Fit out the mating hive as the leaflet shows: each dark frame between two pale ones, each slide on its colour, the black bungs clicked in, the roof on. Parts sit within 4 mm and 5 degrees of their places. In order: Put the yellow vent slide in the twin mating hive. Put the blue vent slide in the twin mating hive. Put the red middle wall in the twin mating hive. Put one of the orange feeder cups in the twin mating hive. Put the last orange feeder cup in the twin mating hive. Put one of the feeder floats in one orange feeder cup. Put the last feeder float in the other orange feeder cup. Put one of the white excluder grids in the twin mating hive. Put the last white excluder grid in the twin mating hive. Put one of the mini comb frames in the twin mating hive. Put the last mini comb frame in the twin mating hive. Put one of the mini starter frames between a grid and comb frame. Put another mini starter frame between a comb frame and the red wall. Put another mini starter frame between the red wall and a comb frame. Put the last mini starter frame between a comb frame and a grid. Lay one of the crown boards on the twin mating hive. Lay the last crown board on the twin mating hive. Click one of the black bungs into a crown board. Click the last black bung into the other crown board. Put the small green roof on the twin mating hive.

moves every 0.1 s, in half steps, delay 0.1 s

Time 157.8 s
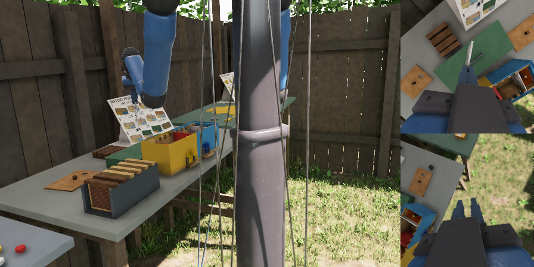C514 R580543669493585553599500513019e575548581 L416558633490594532595500530003e455540552

B475461546
B473460548
B473459549
B473459548
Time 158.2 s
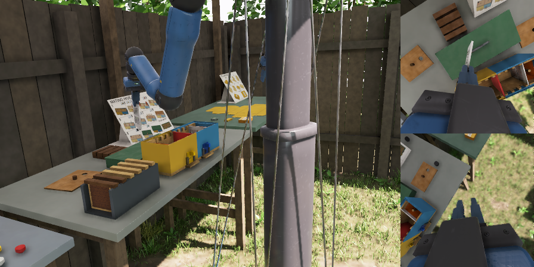C514 R579543672486585551596500527019e586548584 L422558614486594530590500543003e471540539

B474460547
B475463545
B477466541
B479469537
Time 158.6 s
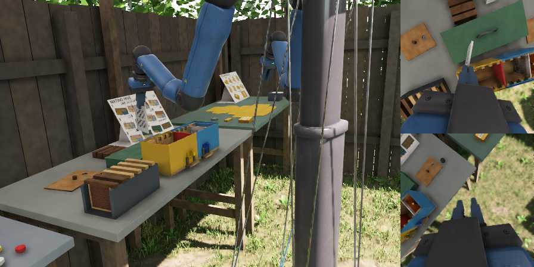C514 R578543675478585549591500541019e597548589 L431557595481594528583500556003e490540527

B482473532
B485478527
B488483521
B492488514
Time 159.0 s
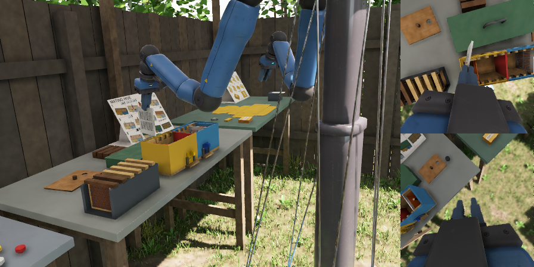C514 R576543677473585546587500550019e604548593 L438558582478594526577500564003e504540521

B496494507
hold
hold
hold
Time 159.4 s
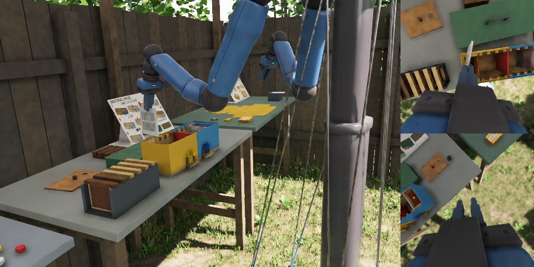C514 R576543678472585545585500552019e606548595 L441558579478594525575500566003e508540520

hold
hold
hold
L511498507500492500500
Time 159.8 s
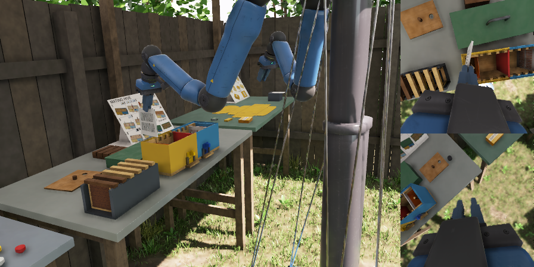C514 R575543678472585545585500552019e606548595 L440558579478594525575500566003e508540520

L522498513499484498500
L537500522499478498500
L548500532499474498500
L552504534499472498500
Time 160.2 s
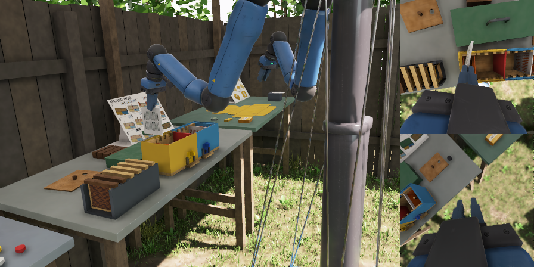C514 R575543678472585545585500552019e606548595 L445558582476595522568500573003e511541521

L550508531499474498500
L535516520500482497500
L519522510500488497500
L505516503
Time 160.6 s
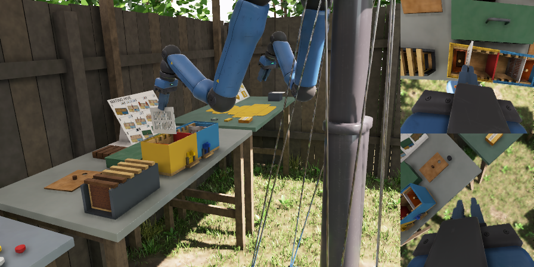C514 R576543678472585545585500552019e606548595 L455560588473595517553500585003e515541524

L500504500500498500500
hold
hold
hold
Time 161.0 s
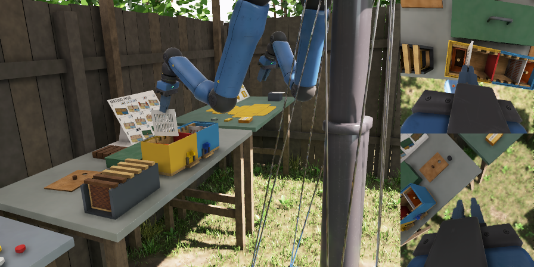C514 R575543678472585545585500552019e606548595 L456562588474595516551500586003e516542524

hold
L500500500
hold
hold
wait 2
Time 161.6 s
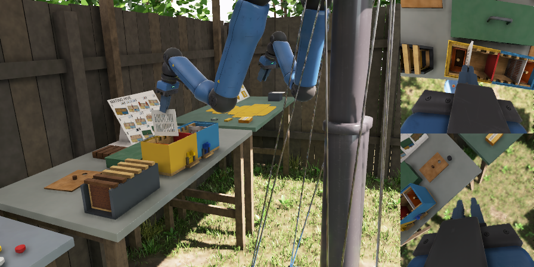C514 R575543678472585545585500552019e606548595 L456562589474595516551500586003e516542524

hold
L500500497
hold
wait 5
L497508503
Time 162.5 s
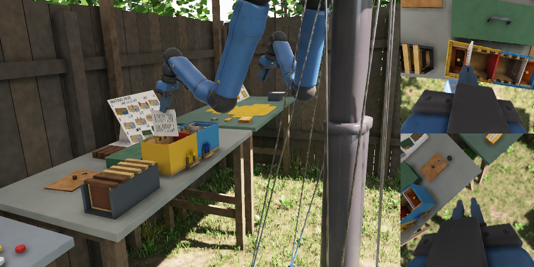C514 R575543678472585545585500552019e606548595 L456562588474595516551500586003e516542524

L495518504
L497518503
L498514501
L496512501
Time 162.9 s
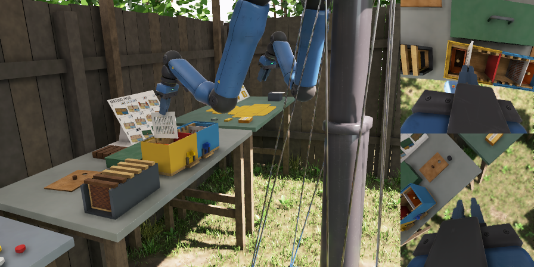C514 R575543678472585545585500552019e606548595 L455565589474595516551500586003e517542523

L494510502500500503500
L498508501501500504500
L502510499504500507500
L505520496506500510500
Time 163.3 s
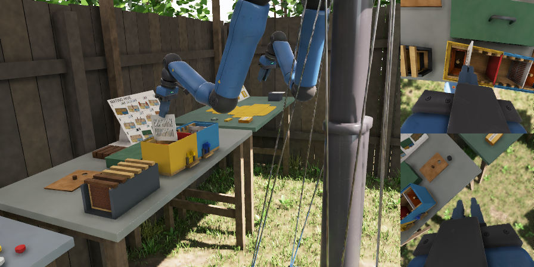C514 R575543678472585545585500552019e606548595 L455567589473595515551501586003e517542523

L507524496506500510500
L503516497
hold
hold
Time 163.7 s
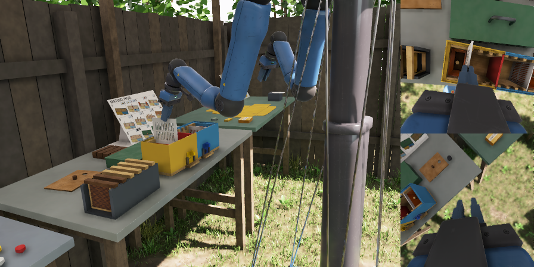C514 R576543678472585545585500552019e606548595 L456571588467593519551501586003e521545518

hold
L500522500
L500544500
L500558500
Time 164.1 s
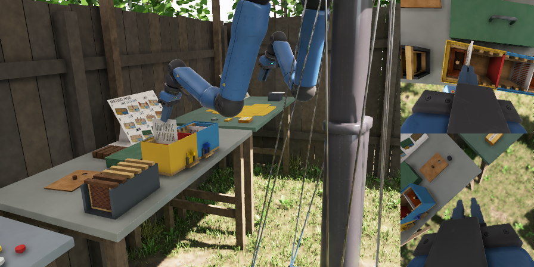C514 R575543678472585545585500552019e606548595 L456573588468593518551501586003e521545518

L498560501
L498560501
L498556501
L498546501
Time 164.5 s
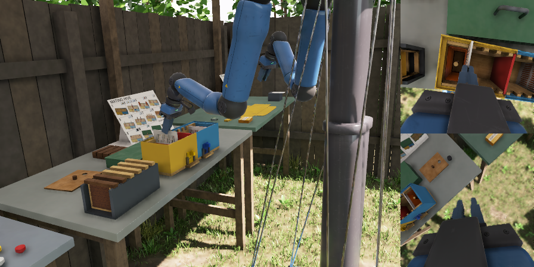C514 R576543678472585545585500552019e606548595 L456587588467593519551501586003e524546516

L500532500
L497524500
L497518500
L498508501
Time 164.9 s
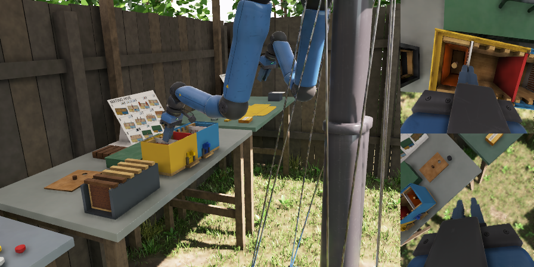C514 R575543678472585545585500552019e606548595 L456595588467593519551501586003e524546515

hold
hold
L498500501500500500511
hold
hold
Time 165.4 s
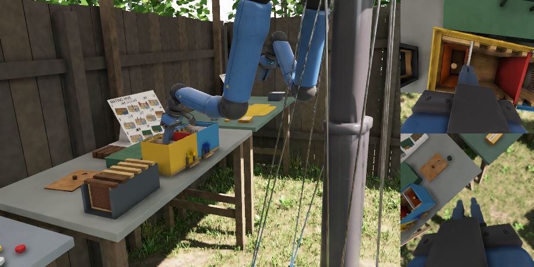C514 R576543678472585545585500552019e606548595 L456596588467593519551501586003e524546515

hold
hold
hold
hold
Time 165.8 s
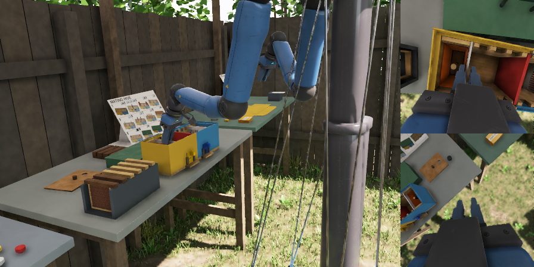C514 R575543678472585545585500552019e606548595 L456596589467593519551501586014e524546515

L502500499
hold
hold
hold
L500480500
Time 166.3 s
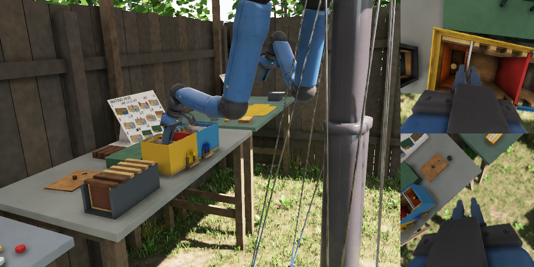C514 R575543678472585545585500552019e606548595 L456596588467593519551501586014e524546515

L500462497
L498456491
L492458481499498498520
L481468456
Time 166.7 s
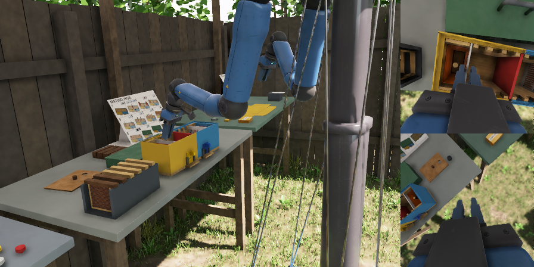C514 R575543678472585545585500552019e606548595 L456590588467593519551500586014e524546515

L470478431499498498500
L463488413500498497500
L461492407500498497500
L461496404499496498500
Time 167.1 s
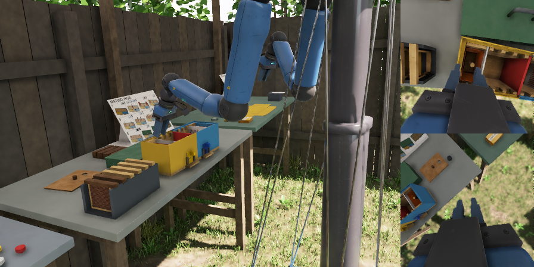C514 R575543678472585545585500552019e606548595 L449584574468593518549500587034e524548510

L460496406
L460498406499498498500
L461500407499498498500
L458500407
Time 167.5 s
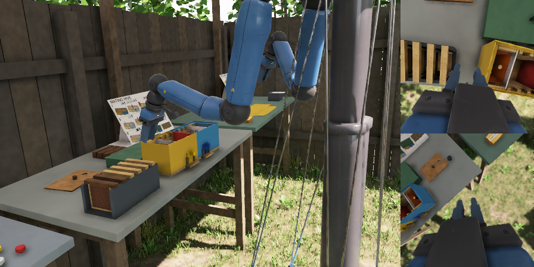C514 R575543678472585545585500552019e606548595 L440584553470594517548499588034e524549503

L460500406497498500500
L460502406497496500500
L461502407499496498500
L460502406
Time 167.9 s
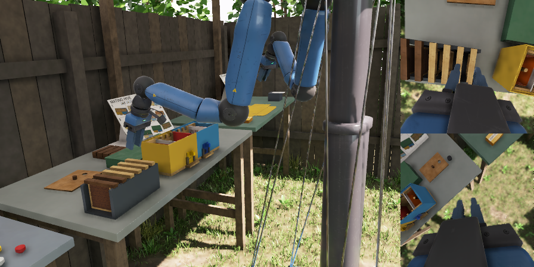C514 R575543678472585545585500552019e606548595 L431584533470594516546500589034e522548500

L460504406499498498500
L461506407499496498500
L461508407
L461512407499498498500
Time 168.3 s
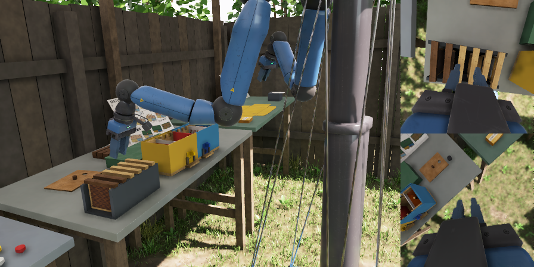C514 R575543678472585545585500552019e606548595 L422585512471594515545499590034e516547496

L462514412497496497500
L472520432
L483522455
L492514478
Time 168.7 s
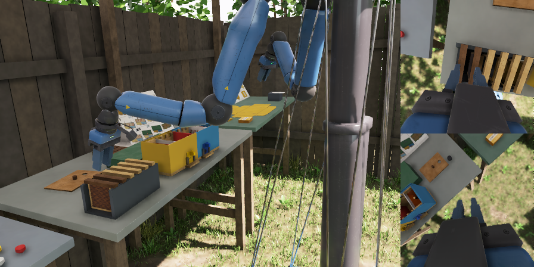C514 R575543678472585545585500552019e606548595 L414588494472595514543499590034e509545491

hold
hold
hold
hold
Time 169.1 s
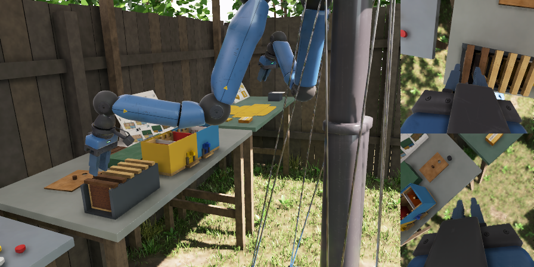C514 R575543678472585545585500552019e606548595 L413590491472595514543500590034e508544490

hold
L500500500
hold
hold
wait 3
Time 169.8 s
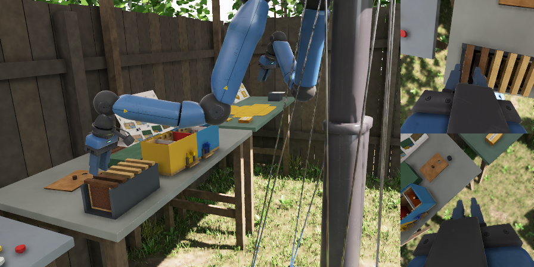C514 R575543678472585545585500552019e606548595 L413590491472595514543500590034e508544491

L498520501
L498538504500498500500
L500544503
L501540502
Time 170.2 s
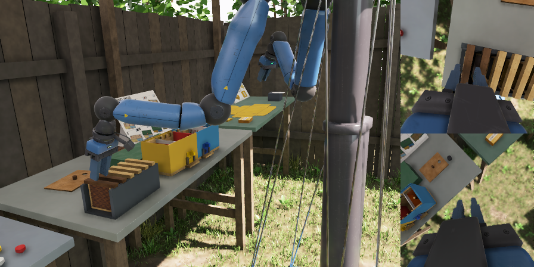C514 R575543678472585545585500552019e606548595 L412596492472595513542500591034e508544491

L500532500
L500522500
L500510500498500501500
hold
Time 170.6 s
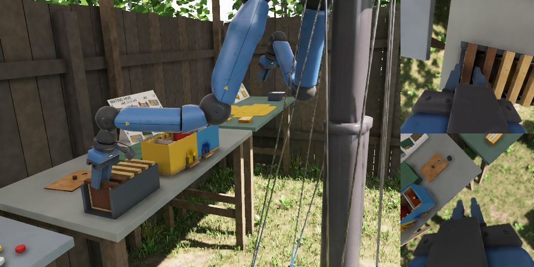C514 R575543678472585545585500552019e606548595 L412602492472595513542500591034e508544491

hold
L500500500500500500466
hold
hold
hold
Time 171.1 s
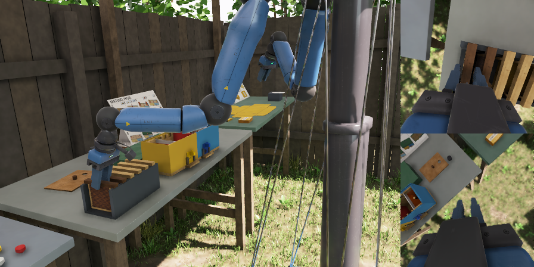C514 R575543678472585545585500552019e606548595 L412602492472595513542500591031e509545491

hold
hold
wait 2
L502480499
L500458500
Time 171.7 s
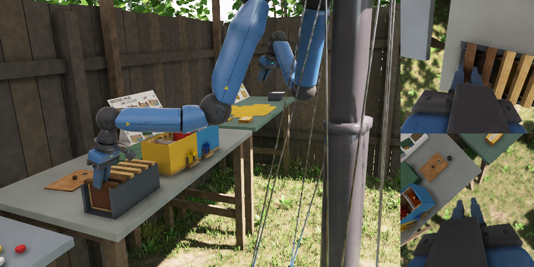C514 R575543678472585545585500552019e606548595 L412602492472595513542500591019e509545491

L500440500
L501428502
L500424500
L501424502
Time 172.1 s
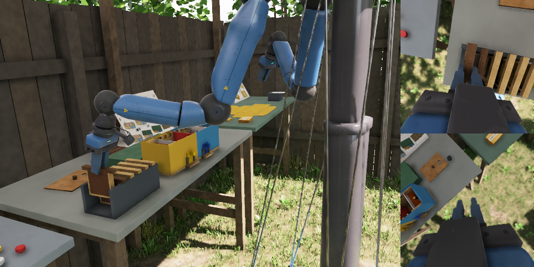C514 R575543678472585545585500552019e606548595 L412588492471595513542501591019e508544491

L504422507
L510422521
L520430546
L530442569
